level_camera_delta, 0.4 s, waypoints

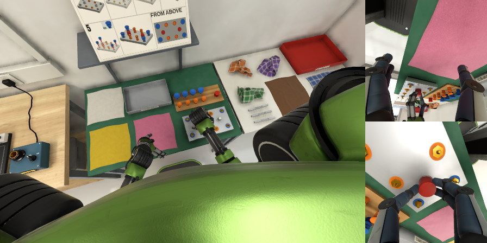R 86 870 325, -4 100 -8, -25 -8 -96, 23, tips 0 -20 144, 12 20 146, -12 20 146. L -149 848 184, 28 94 20, -58 0 82, 126, tips 0 75 145, 12 -74 147, -12 -74 147. Base. Head -15 69. Camera 1730, 0 93 36, 100 0 0

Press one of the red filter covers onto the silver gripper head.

R500510499500500500485t500529486i500477491m500476491 L500500500500500500500 B500500500
